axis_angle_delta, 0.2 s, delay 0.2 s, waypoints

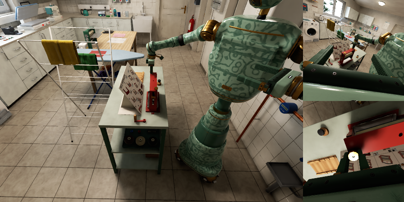R 188 -600 239, -1 1 -100, 78 63 0, 25. L 438 102 593, -21 -98 -7, -98 20 9, 110. Base. Camera 1022 149 834, -58 -51 -64, -68 74 2

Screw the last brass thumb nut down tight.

right position: 0.1 0.0 0.0; rotation: -0.01 0.01 -1.00 48.8; gripper: 0.0
left position: 0.1 0.0 0.0; rotation: -0.16 0.98 0.08 0.2
base: 0.0 0.0 0.0
